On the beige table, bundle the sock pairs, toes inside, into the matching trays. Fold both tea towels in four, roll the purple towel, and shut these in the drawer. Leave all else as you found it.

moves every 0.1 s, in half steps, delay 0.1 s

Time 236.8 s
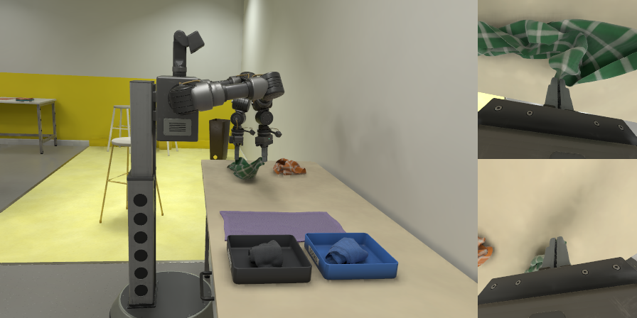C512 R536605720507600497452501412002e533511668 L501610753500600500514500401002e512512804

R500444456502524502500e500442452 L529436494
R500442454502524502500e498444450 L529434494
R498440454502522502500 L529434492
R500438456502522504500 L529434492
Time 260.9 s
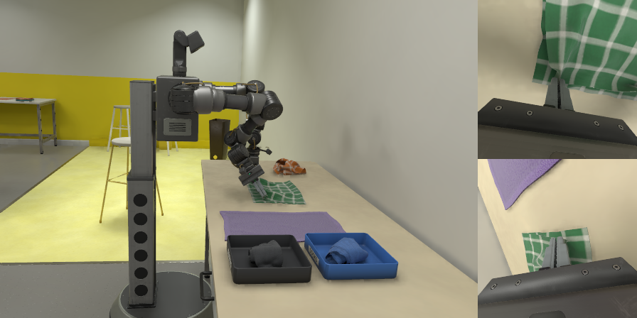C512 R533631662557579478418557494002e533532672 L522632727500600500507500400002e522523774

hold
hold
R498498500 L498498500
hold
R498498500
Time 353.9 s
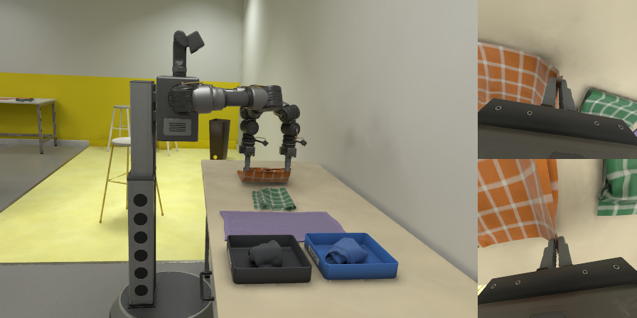C512 R514616724500600503516502401006e534524669 L566617730500600502516502401008e522528763

R494420520e478414524 L493418540496496500500e491426555
R495420514498494500500 L492418544496494500500e486422553
R493422507498486500500 L488420547498484500500
R496422502498474500500 L486418547500474500500e480432547
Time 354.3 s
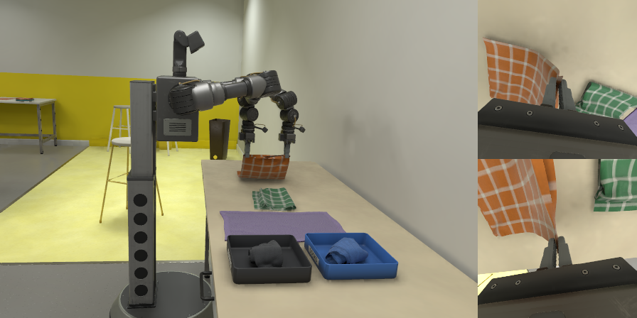C512 R513601728500600501520501402006e530509674 L564601737501600500519500402008e521513774

R496420494500468500500 L480418547500468502500e476432548
R495422492500468502500 L476420548500468502500e470426548
R493422491500468502500e481432482 L470422550500466500500e466428549
R493424493500466500500e471420484 L468422552500466500500e462434551
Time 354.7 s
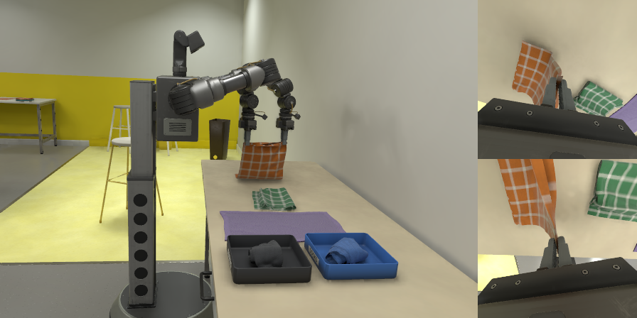C512 R513585727500600500539500408006e528497671 L561586746500600500539500408008e516500784

R493428491500466500500e469422481 L464426549500466500500e460436547
R495434490500468500500 L462430547500466500500e458440545
R497442488500468502500 L461438541500466500500e459446541
R499448488500466500500 L461446537500466502500e457448537
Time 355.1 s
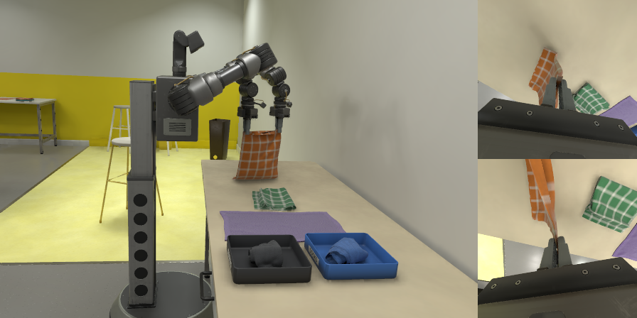C512 R511572725500600500559500419006e523483667 L553572756501600500559500419008e508488793

R501456486498464500500 L457454533500464502500e459456535
R501460484498460500500 L453458530500460500500
R504462480500458500490 L446462526500458500500
R504464478500458500500 L442464523500456500500e455466537
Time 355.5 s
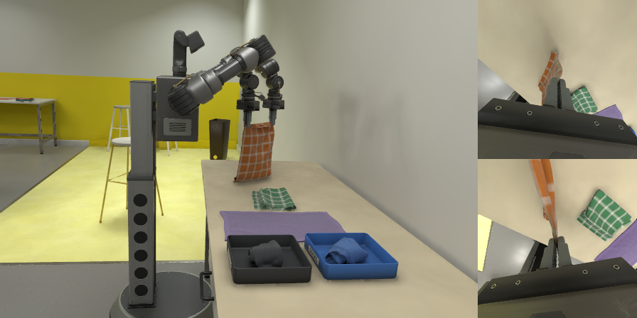C512 R512563722500600500577500437006e520476664 L545563762501600500577500436004e500479801

R508468475500458500500 L438468521500456502500e453464534
R506474474500458502500 L436472517500458502500
R508480477500458500500 L435480511500458502490
R510488481500458500500 L439486507500458500500
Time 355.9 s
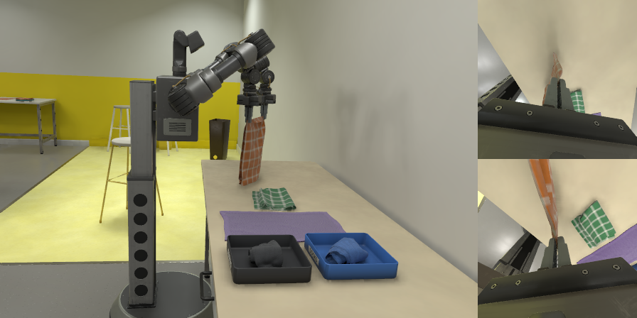C512 R513557718500600500592500461004e518470658 L533557765500600500592500461004e492474808

R511494485500460500500 L443494505500458500500
R511498489500460500500 L446498502500460502500
R513500491500460500500 L446500500500462502500
R513500493500462500500 L446500498500462502500
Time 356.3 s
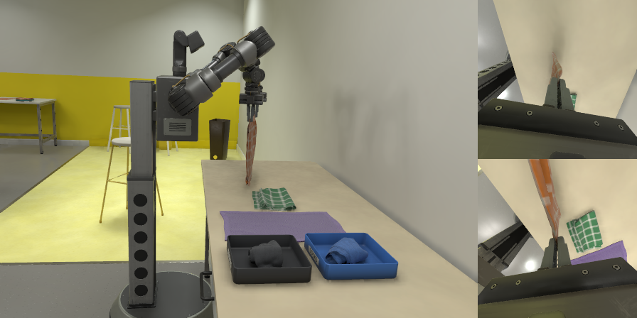C512 R515556715500600500599500487004e518469654 L522556766500600500599500487003e486473815

R515500493500462500500 L446500498500462500500e477492516
R514500495500464500500 L450500496500464502500
R510500497500476500500 L468498497500476500500
hold
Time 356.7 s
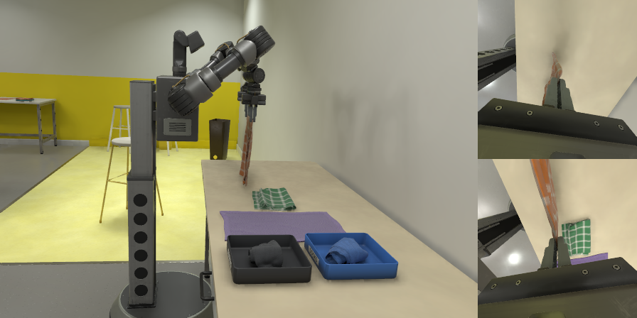C512 R518556714500600500599500512004e517468653 L512556765500600500599500511003e482472818

R502500500 L498500500
hold
L500500500
hold
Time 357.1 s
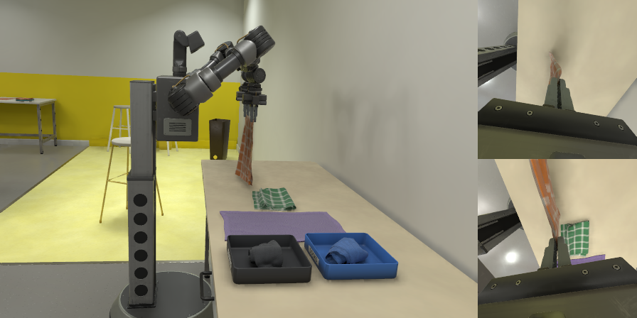C512 R518556714500600500599500514004e517468653 L511556765500600500599500513003e481472819

hold
hold
hold
hold
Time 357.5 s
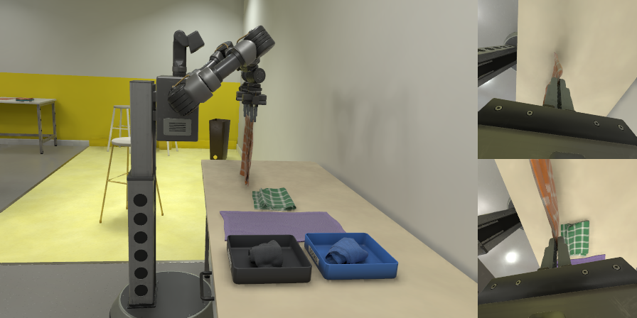C512 R518556714500600500599500513004e517468653 L511556765500600500599500513003e482472819

hold
hold
hold
hold
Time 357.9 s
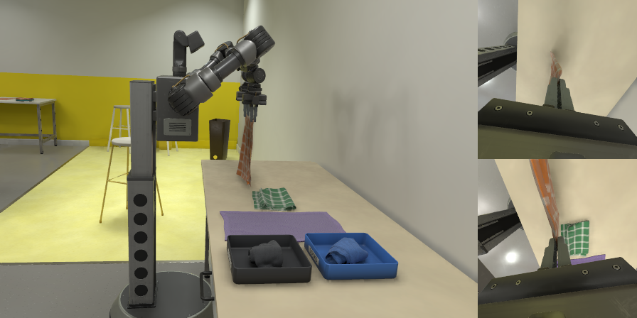C512 R518556714500600500599500513004e517468653 L511556765500600500599500513003e482472819

hold
hold
hold
hold
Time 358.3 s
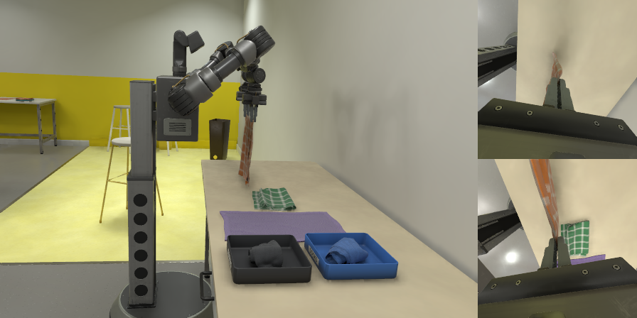C512 R518556714500600500599500513004e517468653 L511556765500600500599500513003e482472819

hold
hold
hold
hold
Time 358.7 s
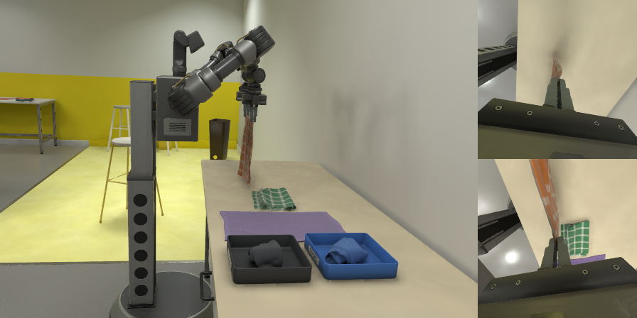C512 R518556714500600500599500513004e517468653 L511556765500600500599500513003e482472819

hold
hold
hold
hold
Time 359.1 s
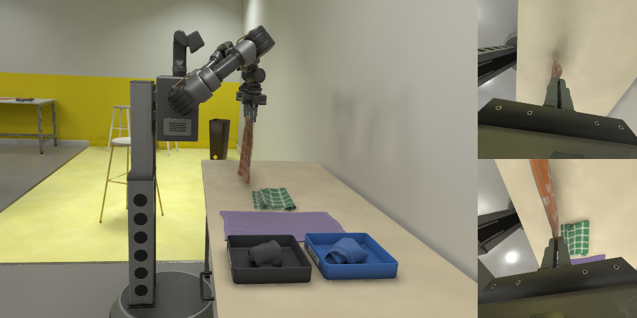C512 R518556714500600500599500513004e517468653 L511556765500600500599500513003e482472819

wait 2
R506504500 L506506500
R514510501 L514510501
R522518502 L522516504
R528522502 L528520504
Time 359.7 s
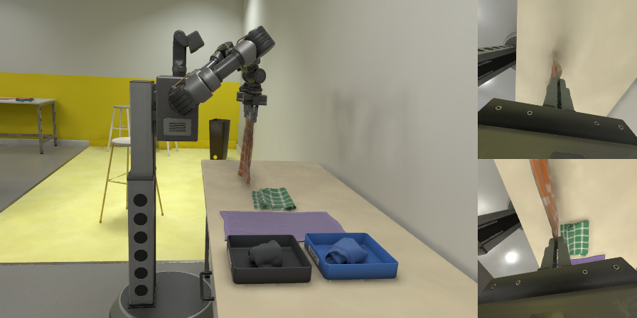C512 R519557714500600500599500513004e518469653 L512557765500600500599500513003e482473818

R532526505500500498500 L532528505
R536530505500498496500 L536532505500498498500
R542538505500498496500 L542540505502498496500
R548544506500500496500 L548544506
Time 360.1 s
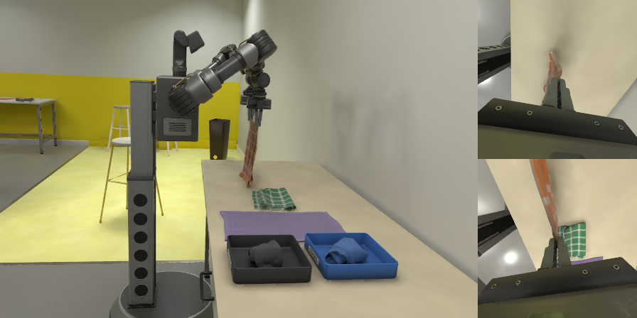C512 R525562715500600500599500514004e520472655 L518562766500600500599500514003e487476817

R552550506500500496500 L552550506500500494500
R554552506500500494500 L554552506
R552552506e515532517 L552552508500500494500
R548550506500500494500 L548550508
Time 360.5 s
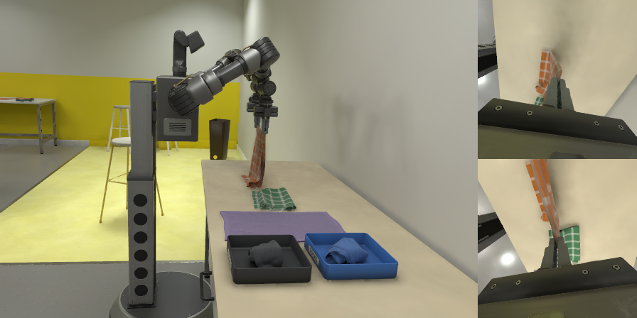C512 R535571716503600500599497514004e524479658 L528571768503600500599497514003e493483816

R546548506 L546546506500500494500e525528488
R544546504500500494500 L544544506e523526488
R544544504 L544544506500500494500
R544542506500498496500 L544544506
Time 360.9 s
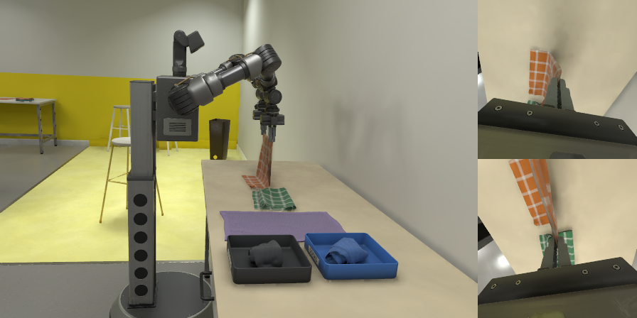C512 R544581718506600501599494513004e526486662 L537581769506600501599494513003e498489814

R544542506500498496500 L542542505500498494500
R542542505500500494500 L542542505
R540542505502500494500 L540542505502500496500
R538538505 L538538505502500496500
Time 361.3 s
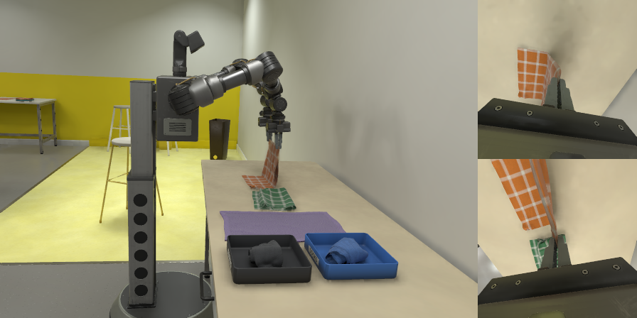C512 R553589719508600501599492514004e529493665 L546589770508600501599492514003e503495812

R526526502 L524526504500500496500
R512510501500500498500
R500500500 L502500502
hold
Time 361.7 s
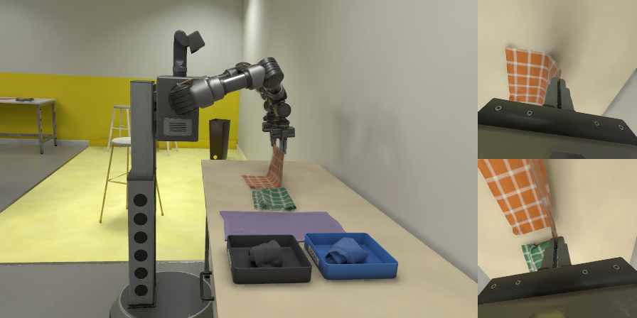C512 R558595719510600502599490514004e530497666 L551595771510600502599490514003e506500810

hold
R500500498
hold
R502500498 L500500498
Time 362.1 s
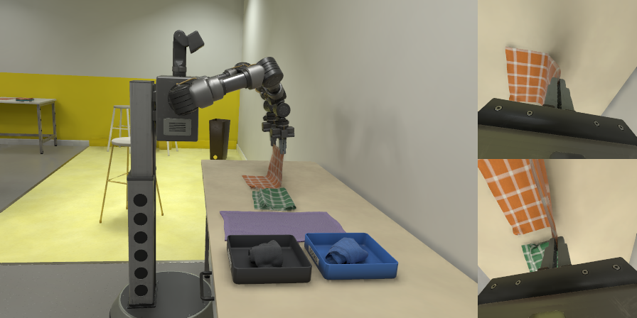C512 R558595719510599502599490514004e530497666 L551595771510599501599490514003e505500810

L500498498
R500500498
hold
hold
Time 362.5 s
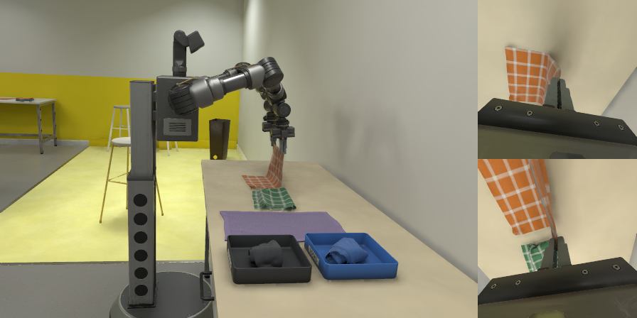C512 R558595719510599502599490514004e530497666 L551595771510599501599490514003e506500810

hold
hold
R488508497500500496500 L486510497500500496500
R476518494503500492500 L474520496501500492500
R466526493505498490500 L464528493501500490500
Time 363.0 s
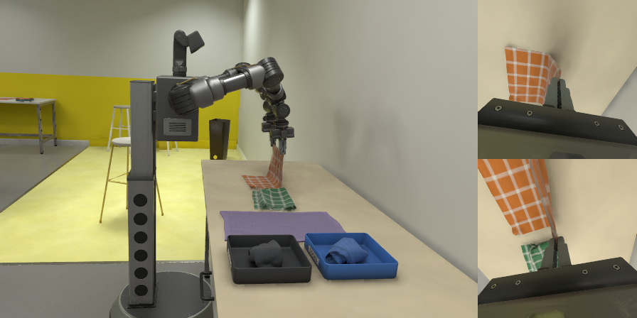C512 R557596719511599502598488513004e530497666 L550596770511599502598488513003e506500810

R462530495505498490500 L460528495501498488500
R460532493505498488500 L458534495503500488500e497512512
R458536493505500486500 L456536494503500486500
R456540492503500484500 L452540494503500486500
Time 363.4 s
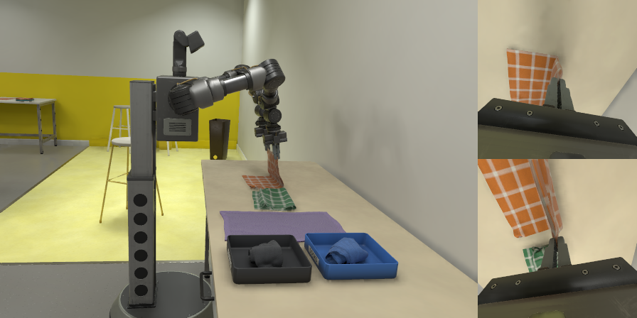C512 R550602718519598506597481514004e532499663 L542602769519598503597480513003e504503814

R452544492503500484500 L450542494501498484500
R452544494503498484500 L448544494501500484500
R452546494503500484500 L450546494501500484500
R454548494503500486500e502546526 L452550494503500486500
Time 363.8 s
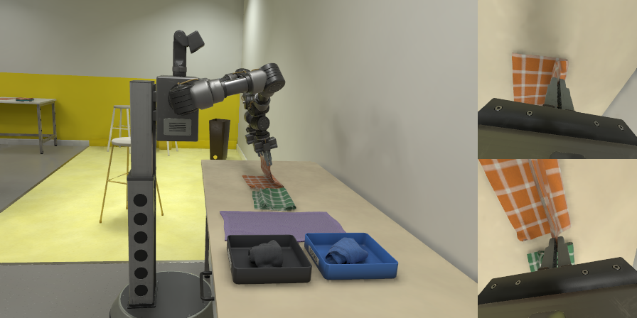C512 R541610717529595508595470513004e532503665 L533610768529595504595470513003e505508815

R454552492503500486500e504562524 L452554494503500486500e517568491
R456556492503498486500e507580519 L454554492503500486500e517576487
R458558493503498486500e502584522 L456556494503500486500e520576478
R462554495503500486500e494584528 L460554495503500486500e523564464
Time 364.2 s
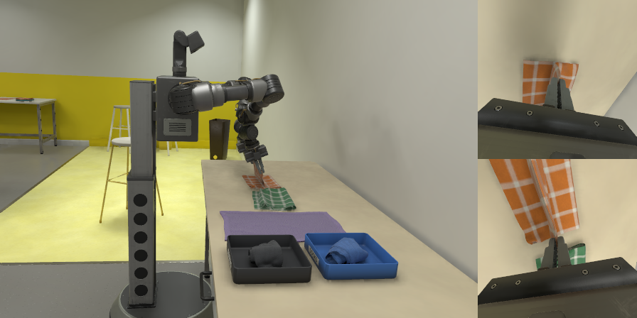C512 R532621715537592511591462513004e533514670 L524621766538592505591461513003e508520813

R464552495503500486500e491580531 L462552497503500486500e523562460
R468544495503500488500e488566529 L468546495501500488500e519554459
R474540496503498490500e485550531 L474540496501500490500e515550461
R480534496503500490500 L478534498501500492500e513542463
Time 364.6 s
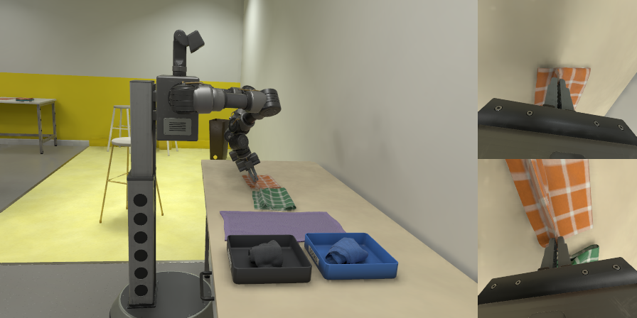C512 R526630714544589513588454512004e532529674 L517630766546589506588454512003e512532806

R486528497501500492500 L484526499503500492500
R490518497500500494500 L490520499
R494510498 L494512500
R496506498
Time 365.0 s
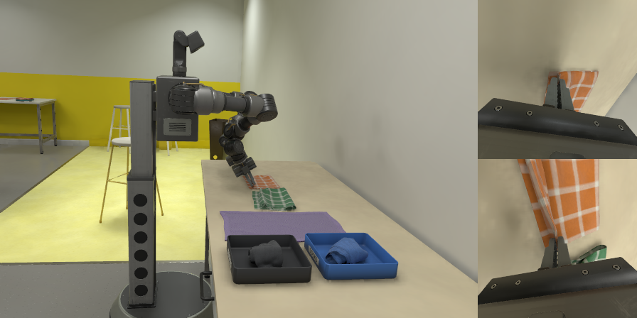C512 R523635714548586514586450512004e529535679 L514635765549587507586450512003e515539799

L500502500
hold
hold
hold
R512476501498500506500 L512478503500500506500
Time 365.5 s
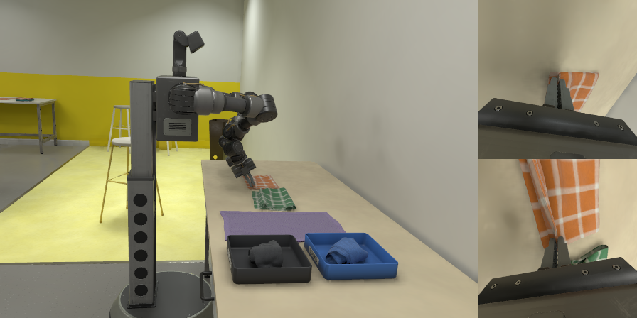C512 R523636714548586514586450512004e529536680 L514636765549587507586450512003e515540798

R524454502497500512500 L526454504499500512500
R534440503497502516500 L538440503497500514500
R538442503497502516500 L542440503497500516500
R548438504495502516500 L550438506497500518500
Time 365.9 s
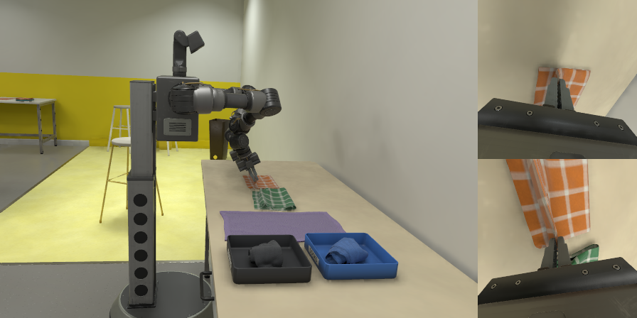C512 R527628715542590512589457512004e532529674 L519628766543590506589456512003e512531806

R556436506495500518500 L558434507496500520500
R564436507494500520500 L565436509496500520500
R567438509494500522500 L571438510496500520500
R568450507496502522500 L569450510498500520500e490450505
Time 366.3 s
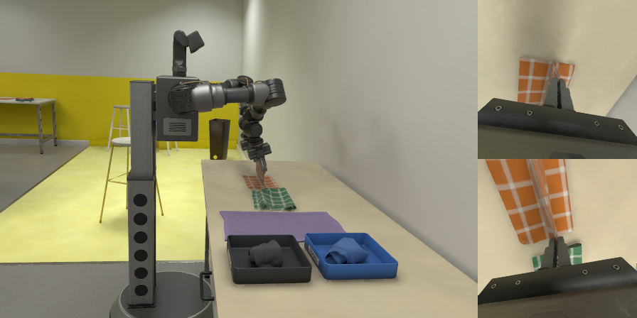C512 R538615716531595508594469513004e536518664 L530615767531595504594469513003e507518815

R564464507496502520500 L564464507498500520500
R558482507497500514500 L558480507499500516500
R554494506497500508500 L554492506
R544500506498500504500 L544500508500500506500
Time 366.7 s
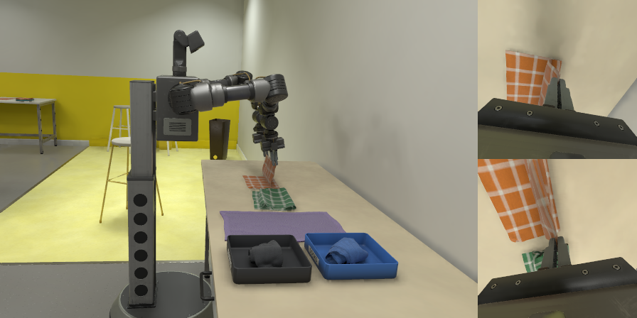C512 R550609717519598506597480514004e536513659 L543609769519598503597480513003e506511815

R532502505 L530502504
R506508500500500498500 L506508500500500498500
R484518497503500490500 L484518497501500490500
R462528495503500486500 L460530495501500484500
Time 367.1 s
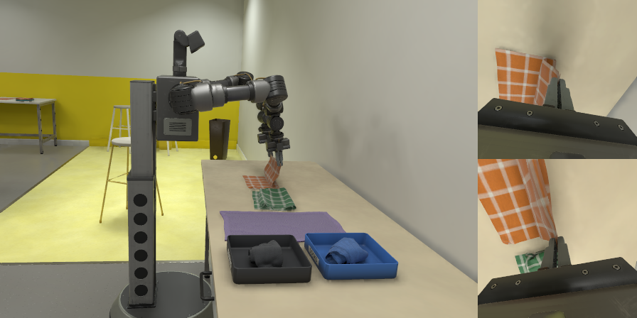C512 R555610718519598505597481513004e536514661 L547610769519598503597481513003e507512813

R450536494503500484500 L448536496503500484500
R444540494503500484500 L442540493503500484500e499528508
R441542491505498484500 L440542493501500484500e504532500
R439542489505498484500 L437542491501500484500e506538496
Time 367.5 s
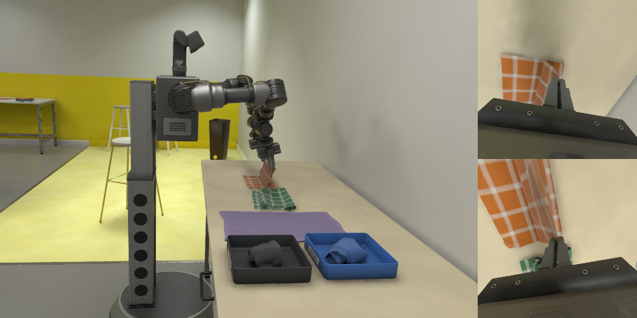C512 R546617717529595508594470513004e536518661 L538617768530595505594470513003e506517815

R435544489503498484500 L435542491501500484500e515540485
R437544491503500484500 L435544491503500482500e516556475
R440542493503500484500 L440544493503500482500e519566469
R448542494503500484500 L444544494503500486500e521566464
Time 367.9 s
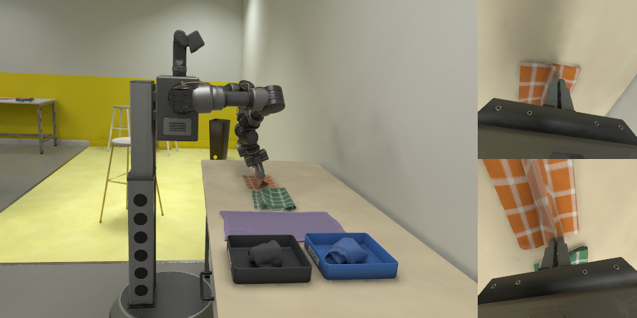C512 R533626715539591511591460513004e535525666 L525625766540591506590459512003e508525813

R452542492503500486500 L452542494503500488500e524560456
R460536495503500488500 L460536495503500490500e524546446
R468530495503500490500 L468532495503500490500
R480522496 L478522498
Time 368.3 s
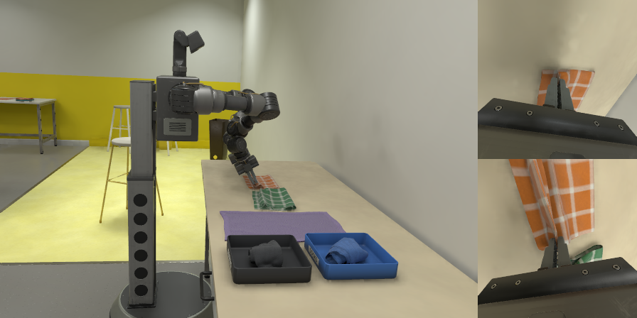C512 R525633714547587514587452512004e531533675 L516633765547588507587452512003e512537806

R488512497 L488512499500500496500
R496506498
hold
hold
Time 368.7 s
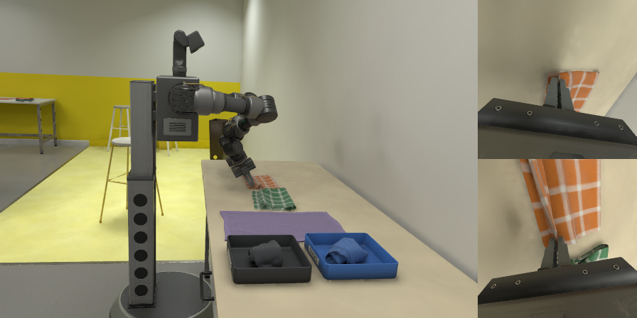C512 R522636714548587514586450512004e529537679 L514635765550586507586450511003e514541799

hold
R490500497 L492502499
R482500497 L484502499
R480500496 L482500499e515500459
R486500497500500500511 L486500499500500500512e515492461
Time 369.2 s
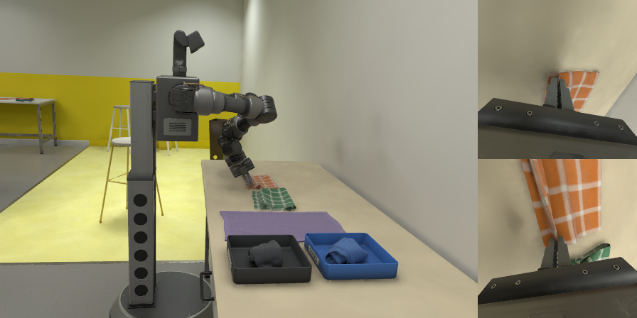C512 R520636713548587514586450512004e529537680 L512636765550586507586450511003e515541797

R492498497 L492498499
R496496500500500500509 L496498500500498502514
R496496502 L498496498498500500500
R496498500502498500503 L498496500496502500503
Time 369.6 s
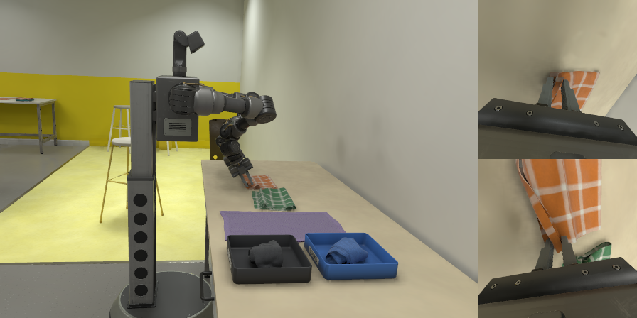C512 R519635713548587514586450512017e528538681 L511635764549587507586450512017e517540791

R496498500504498500500 L496498500
R496498498506496500500 L494498500496502500500
R490498495508496501500 L488500495492504499500
R485498493510494501500 L482498497490506499500
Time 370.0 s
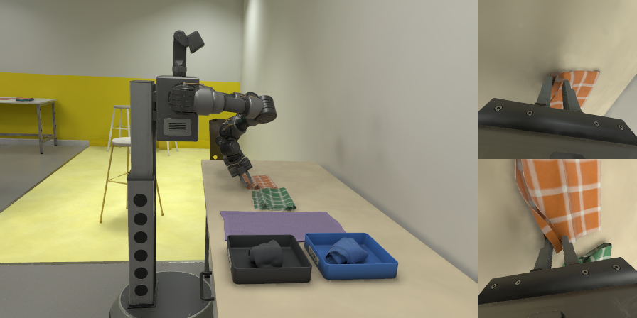C512 R518635713547586518586450512020e528538680 L510635764550587504586450512020e516540795

R476498494510494501500 L474500496488508499500
R472498496512492501500 L470498496486508499500
R476498494512492501500e500504494 L471500490484508499500
R482496495512494503503e505498486 L482492497488506499500
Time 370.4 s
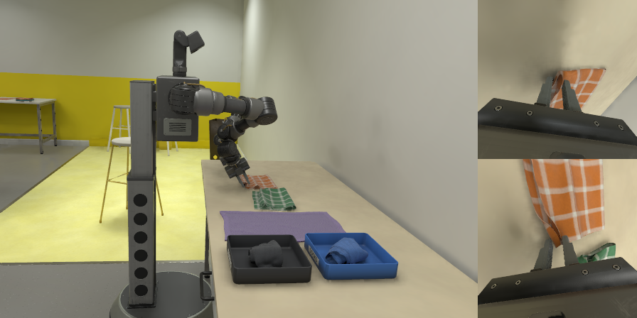C512 R514635712546585526586450512020e529539679 L505635763550586494586451512020e505548815

R488490495505498508500e516490471 L490484501492504503500
R492482497501500516504 L496474498495502512504
R496472498498500520500 L498468494496502520500
R498460498498498522500 L498460498498500522506e550412478
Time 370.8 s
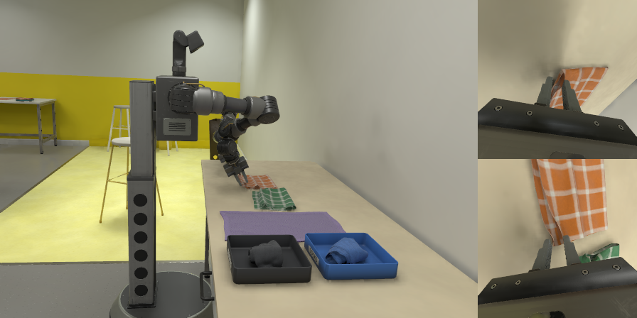C512 R511632711540587529589456512024e532537674 L503632763546588489589455512021e489553831

R496452500498498520500 L494454502498500520500e537414483
R494452502499500518500 L492454499499500518500e549382468
R494460502499500512500 L496462502499500514500e545366461
R498476500499500508500 L502476502e528402470
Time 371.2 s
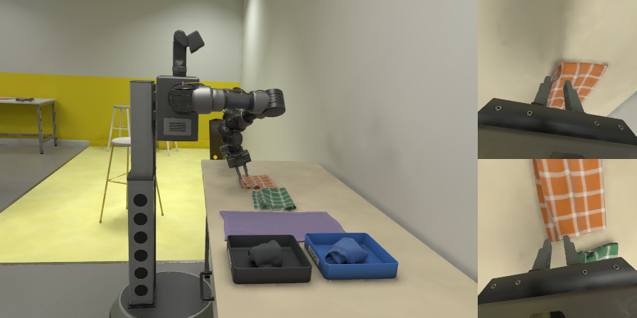C512 R510623711528592528594467513024e536529664 L502624763534593487594467513026e498536827

hold
hold
hold
hold
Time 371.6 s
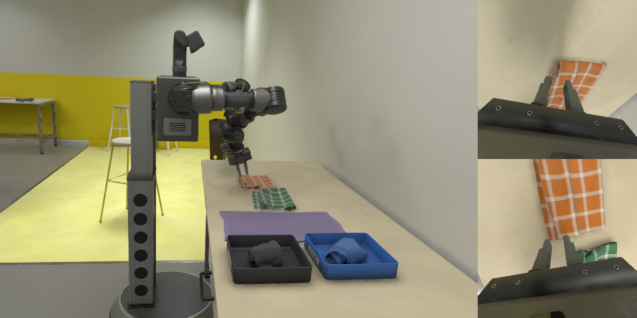C512 R510622711526592528594470513024e537526662 L502622763532594487594469513026e502523823

hold
E494500
E474501
E443503
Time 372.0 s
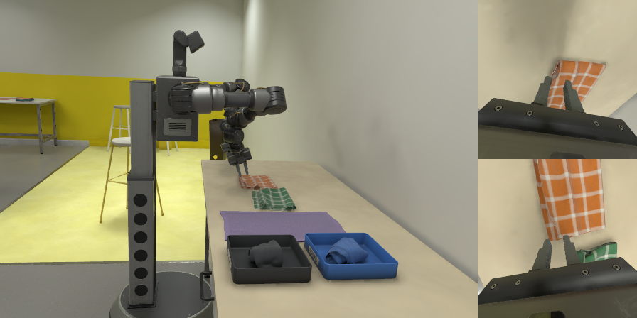C512 R510622711526592528594469513024e537526662 L502622763532594487594469513026e502523823

E408506
E379508
E361510
E357510
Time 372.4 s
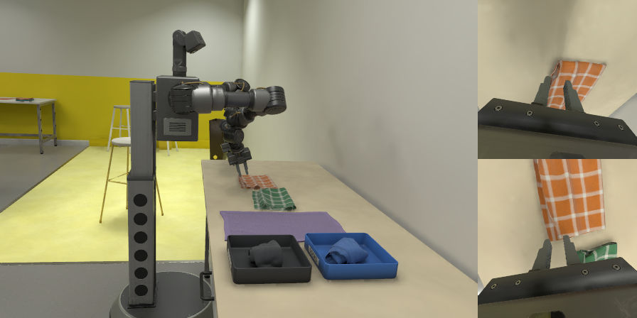C512 R510622711526592528594469513024e537526662 L502622763532594487594469513026e502523823

E366509
E389507
E423505
hold
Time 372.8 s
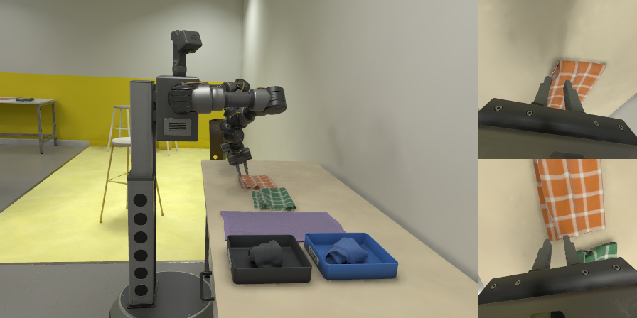C512 R510622711526592528594469513024e537526662 L502622763532594487594469513026e502523823

hold
hold
hold
hold
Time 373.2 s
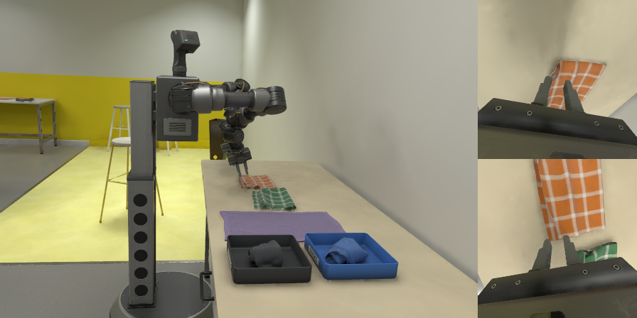C512 R510622711526592528594469513024e537526662 L502622763532594487594469513026e502523823

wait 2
R510478485493502507506 L522484496503498510504e504474491
R521456471486502512510 L546468491508498520508e513448475
R528442458483504517500 L552454483510496527500
R528444451483504520500 L538450478510496527500
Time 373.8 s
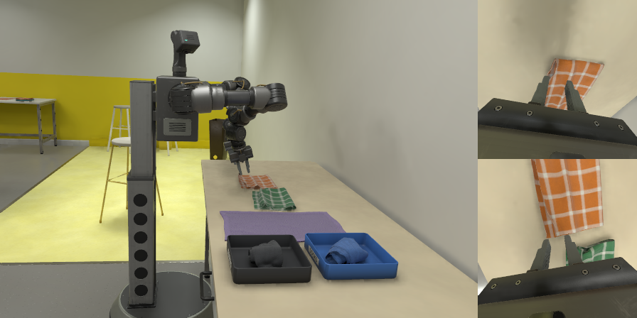C512 R512618709523594524595473513034e537521658 L506619763527596489596474513034e503519821

R526444447484504518500 L523448472508498523500
R524444446484502516504 L512446469507500517504
R520446441484500516500 L506444465507500515500
R521448436484500516500 L506440460507498515500
